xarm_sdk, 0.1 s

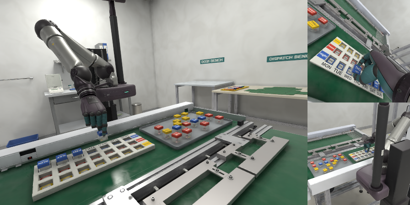R 510 -197 79, 0 1 -100, 100 -1 0, 14, tips 15 26 124, 15 66 125, 7 45 63, -11 43 56, -22 42 51. Base. Camera 1067 -345 286, -80 56 -21, 59 81 -8
arm.set_servo_cartesian([509.6, -197.2, 79.1, -179.8, -0.3, 89.7])
arm.set_gripper_position(123)
arm.move_thumb(14.9, 26.5, 124.0)
arm.move_index(15.2, 66.2, 124.9)
arm.move_middle(6.5, 44.5, 62.9)
arm.move_ring(-10.6, 42.7, 56.0)
arm.move_little(-22.0, 41.9, 51.0)
base.move(0.0, 0.0, 0.0)

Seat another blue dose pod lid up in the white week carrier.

arm.set_servo_cartesian([513.0, -237.3, 78.3, -179.9, -0.3, 89.7])
arm.set_gripper_position(2)
arm.move_thumb(15.9, 40.1, 120.5)
arm.move_index(17.1, 53.4, 121.2)
arm.move_middle(6.5, 44.6, 62.8)
arm.move_ring(-10.8, 42.9, 55.7)
arm.move_little(-21.3, 41.0, 51.8)
base.move(-0.1, 0.0, 0.0)
